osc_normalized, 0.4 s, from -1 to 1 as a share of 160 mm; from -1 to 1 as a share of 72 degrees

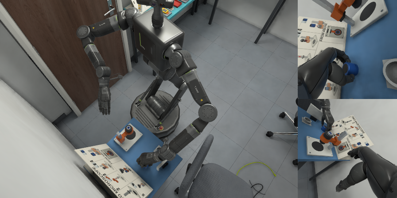R 450 66 987, 29 19 -94, 45 84 31, 96, tips 15 -12 123, 21 106 124, 4 106 125, -13 107 122, -28 104 102. L 468 474 850, 31 14 -94, -63 78 -9, 37, tips 15 -20 124, 24 -71 125, 6 -72 125, -10 -41 65, -22 -39 59. Base. Camera 590 708 2126, -29 -40 -87, -78 62 -2

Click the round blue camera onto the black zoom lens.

[0.000, 0.000, 0.000, 0.000, 0.000, 0.000, -1.00, 0.000, 0.000, 0.000, 0.000, 0.000, 0.000, 0.000, 0.000, 0.000, 0.000, 0.000, 0.000, 0.000, 0.000, 0.000, 0.001, -0.004, 0.042, 0.000, 0.000, 0.000, 0.57, 0.001, -0.004, -0.001, -0.003, 0.010, 0.000, -0.005, 0.013, -0.001, 0.000, 0.000, -0.018, 0.002, -0.004, -0.016, 0.000, 0.000, 0.000]
